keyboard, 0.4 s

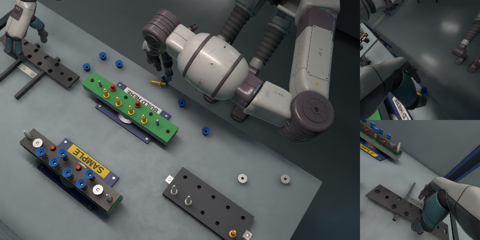R -471 979 761, 0 100 0, -59 0 -81, 71, tips 22 12 154, 30 104 155, 6 104 155. L -39 1009 692, 18 94 -28, 53 -34 -78, 26, tips 21 -26 153, 22 -90 155, 9 -55 93. Base. Camera 1058, 2 89 45, 100 -2 0

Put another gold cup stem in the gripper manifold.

R> x1 L> f1 w1 k2 e1 l1 x6 thumb 1 -3 0 index 1 2 0
